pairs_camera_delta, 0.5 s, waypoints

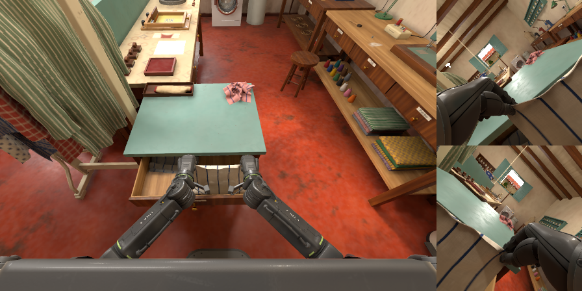R 105 78 715, 0 13 99, -1 -99 13, 0, tips 14 31 106, 21 41 105, 6 39 106, -8 36 47, -18 35 43. L -105 76 711, -1 13 99, 1 99 -13, 0, tips 10 -37 105, 21 -40 105, 4 -43 106, -8 -36 47, -18 -35 43. Base. Head 0 54. Camera 1500, 0 -58 -81

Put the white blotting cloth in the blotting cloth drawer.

R: position x=-1 y=+0 z=+96 rotation rx=-6.4 ry=+0.4 rz=-0.3 thumb thumb_x=+1 thumb_y=+21 thumb_z=-8 index index_x=-4 index_y=-10 index_z=-4 middle middle_x=-2 middle_y=-10 middle_z=-5 ring ring_x=+0 ring_y=+0 ring_z=+0 little little_x=+1 little_y=-1 little_z=+1 | L: position x=-1 y=+1 z=+97 rotation rx=-6.5 ry=+0.3 rz=+0.4 thumb thumb_x=+5 thumb_y=-21 thumb_z=-8 index index_x=-3 index_y=+10 index_z=-4 middle middle_x=+1 middle_y=+10 middle_z=-6 ring ring_x=+0 ring_y=+0 ring_z=+0 little little_x=+0 little_y=+0 little_z=+0 | base forward=+0 left=+0 turn_left=+0.0 | head pan=+0.1 tilt=+0.0
